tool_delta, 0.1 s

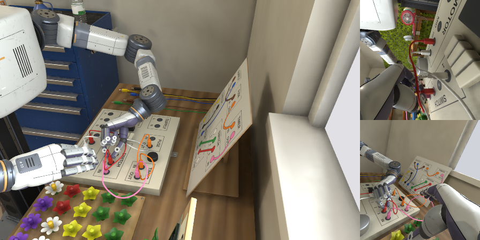R -251 474 449, 23 82 52, 83 -44 34, 96, tips 15 -12 123, 21 106 124, 4 106 125, -13 107 122, -28 104 102. L -204 597 620, -11 68 -73, 99 17 0, 0, tips 13 -38 123, 16 -60 125, 7 -43 68, -10 -40 62, -22 -40 55. Base. Camera 661, 1 60 80, 100 -2 0

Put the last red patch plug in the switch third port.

R500501500t500500500i500500500r500500500 L494499490500503500516t503514502i499491501m500500502r500500502l501500504
